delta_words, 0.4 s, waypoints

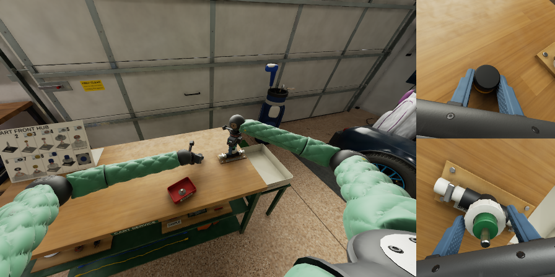R 162 626 671, 0 100 0, 55 0 84, 66. L -58 680 656, 36 66 66, 88 0 -47, 35. Head -14 38. Camera 698, 0 62 78, 100 0 0

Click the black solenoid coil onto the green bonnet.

R right 0 ccw 53 L down 1 tipaway 0 close 10 E500500
